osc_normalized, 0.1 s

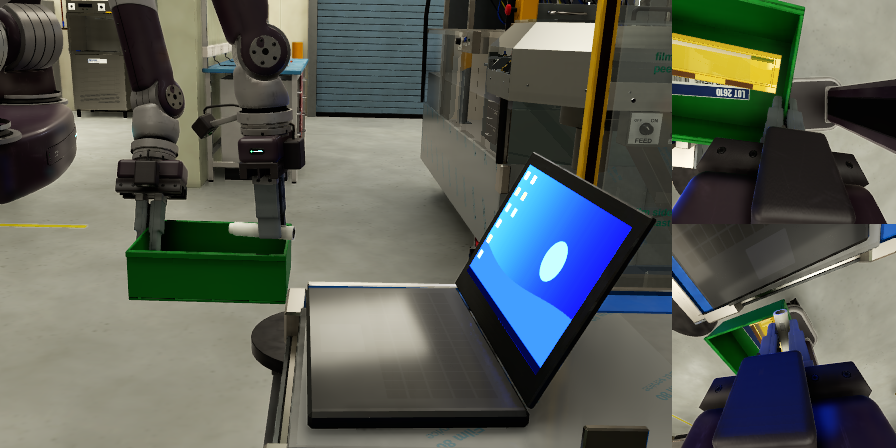R 424 -201 952, 6 -2 -100, -37 -93 0, 17. L 259 -66 893, -9 -46 -88, -98 20 -1, 8. Camera 311 -1056 1206, 22 94 -28, 98 -22 2

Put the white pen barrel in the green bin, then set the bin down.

[-0.001, 0.137, 0.007, 0.003, 0.001, 0.056, 0.69, 0.000, 0.000, 0.000, 0.000, 0.000, 0.000, 0.87]
